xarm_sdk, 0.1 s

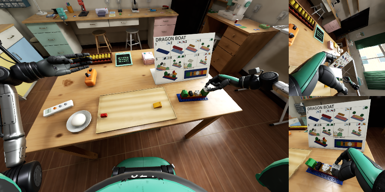R 518 -400 85, -5 65 -76, 100 6 -2, 6, tips 15 32 124, 15 63 125, 7 44 66, -10 41 59, -21 41 54. L 497 239 299, 0 -99 13, -93 5 37, 96, tips 15 12 123, 21 -106 124, 4 -106 125, -13 -107 122, -28 -104 102. Base. Head -2 44. Camera 142 -3 511, 61 -2 -79, -3 -100 0
right.set_servo_cartesian([518.0, -399.9, 85.3, -178.9, -40.5, 92.6])
right.set_gripper_position(57)
right.move_thumb(15.5, 32.0, 123.7)
right.move_index(15.4, 62.6, 124.5)
right.move_middle(6.5, 44.3, 66.3)
right.move_ring(-9.6, 41.3, 59.3)
right.move_little(-21.4, 40.6, 53.9)
left.set_servo_cartesian([497.4, 239.4, 299.5, 71.0, -67.0, 17.4])
left.set_gripper_position(850)
left.move_thumb(15.0, 12.0, 123.1)
left.move_index(21.1, -105.6, 124.2)
left.move_middle(4.0, -106.2, 125.3)
left.move_ring(-12.6, -106.9, 121.5)
left.move_little(-28.1, -104.4, 102.2)
base.move(0.0, 0.0, 0.0)
head.move(-1.9, 44.4)

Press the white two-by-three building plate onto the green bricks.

right.set_servo_cartesian([517.1, -399.9, 80.5, -178.8, -40.5, 92.6])
right.set_gripper_position(32)
right.move_thumb(15.4, 33.6, 122.7)
right.move_index(15.4, 60.8, 124.0)
right.move_middle(6.5, 44.3, 66.5)
right.move_ring(-9.7, 41.3, 59.4)
right.move_little(-21.5, 40.5, 53.4)
left.set_servo_cartesian([497.5, 239.5, 299.4, 70.9, -67.0, 17.5])
